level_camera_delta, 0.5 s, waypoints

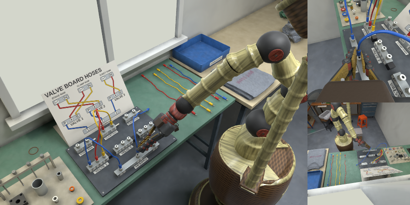R -64 944 698, -71 61 -36, -45 0 89, 12. Base. Camera 1049, 0 69 72, 100 1 0

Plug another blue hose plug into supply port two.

R500500500500500500488 B500500500
